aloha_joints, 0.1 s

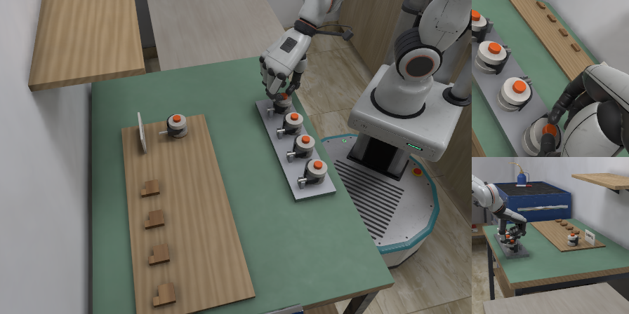R joints 66 -17 142 39 47 -102, 323 -283 63, 4 -1 -100, 97 -23 5, 6, tips 24 45 155, 25 84 157, 9 62 97, -14 58 86, -30 57 78. Torso joints 384. Base. Camera 1125 85 827, -53 -36 -77, -55 84 -1
[1.160, -0.288, 2.480, 0.687, 0.821, -1.778, 0.05, 0.024, 0.045, 0.155, 0.025, 0.084, 0.157, 0.009, 0.062, 0.097, -0.014, 0.058, 0.086, -0.030, 0.057, 0.078, 0.384, 0.000, 0.000, 0.000]

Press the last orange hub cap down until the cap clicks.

[1.161, -0.288, 2.481, 0.688, 0.821, -1.779, 0.07, 0.024, 0.044, 0.155, 0.025, 0.085, 0.157, 0.009, 0.062, 0.097, -0.014, 0.057, 0.087, -0.030, 0.057, 0.078, 0.384, 0.000, 0.000, 0.000]
